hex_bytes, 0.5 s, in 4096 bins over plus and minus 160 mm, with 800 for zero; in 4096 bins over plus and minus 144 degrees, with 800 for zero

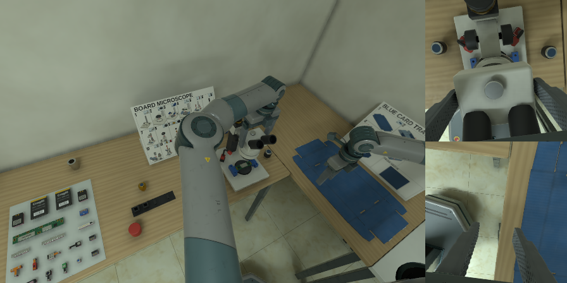R 530 738 435, 0 100 0, 90 0 44, 53. L 225 660 567, 1 100 0, 89 -1 45, 116. Base. Camera 909, 6 77 64, 100 -8 0

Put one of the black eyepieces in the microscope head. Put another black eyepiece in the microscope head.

8C47E17DE80080080096F7FE7FA70A800800800187800800800
